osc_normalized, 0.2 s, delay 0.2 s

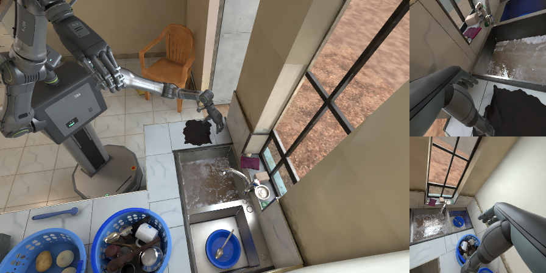R 592 -20 1659, 0 0 -100, 100 0 0, 114, tips 18 -13 147, 25 124 148, 5 125 149, -15 125 145, -33 123 122. L 716 547 908, -16 -3 -99, -99 -1 16, 110, tips 18 8 148, 25 -119 149, 4 -120 149, -15 -121 145, -33 -118 125. Camera 1111 -315 2103, -26 52 -81, 83 55 8

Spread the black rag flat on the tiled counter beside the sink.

[0.000, 0.000, 0.000, 0.000, 0.000, 0.000, -1.00, 0.000, 0.000, 0.000, 0.000, 0.000, 0.000, 0.000, 0.000, 0.000, 0.000, 0.000, 0.000, 0.000, 0.000, 0.000, -0.055, -0.025, -0.037, -0.006, 0.014, 0.186, -0.93, 0.000, 0.000, 0.000, 0.000, 0.000, 0.000, 0.000, 0.000, 0.000, 0.000, 0.000, 0.000, 0.000, 0.000, 0.000]
